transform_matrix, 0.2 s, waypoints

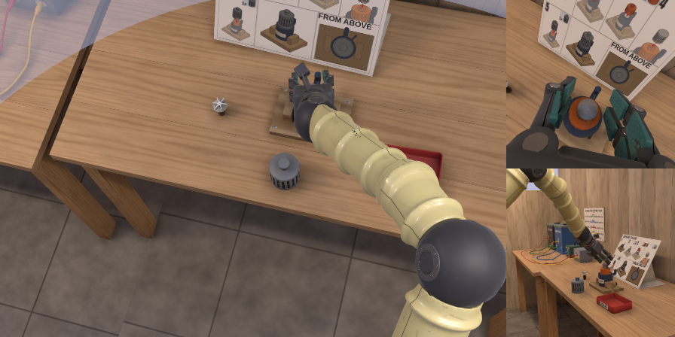R 786 245 170, 60 40 -69, 55 -83 0, 56. Camera 148 -124 1507, 28 26 -92, 52 -85 -8
matrix: 0.579 0.551 0.602 0.786 0.378 -0.835 0.400 0.245 0.723 -0.004 -0.691 0.170; gripper: 0.056

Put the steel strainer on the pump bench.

matrix: 0.577 0.550 0.604 0.789 0.377 -0.835 0.401 0.246 0.725 -0.003 -0.689 0.156
